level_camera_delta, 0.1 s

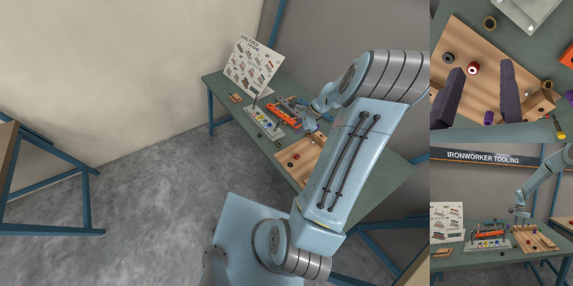R 403 543 459, -25 97 6, 21 0 98, 41. Camera 699, 0 84 54, 100 0 0

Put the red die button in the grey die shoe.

R524509456499500500500
